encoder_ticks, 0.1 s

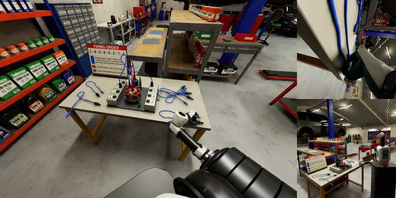R joints -10 32 95 -29 -88 33, 274 -570 12, -54 -57 -62, 72 -69 0, 5, tips 14 33 123, 16 61 125, 7 44 64, -10 42 56, -22 41 51. Torso joints 365. Base. Head -30 42. Camera 75 -46 652, 63 -37 -69, -50 -87 1
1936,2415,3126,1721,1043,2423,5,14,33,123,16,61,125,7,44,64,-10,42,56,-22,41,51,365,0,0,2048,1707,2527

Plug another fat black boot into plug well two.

1936,2416,3124,1723,1045,2424,0,21,71,103,24,19,99,7,45,63,-11,42,56,-21,41,51,365,0,0,2048,1707,2527
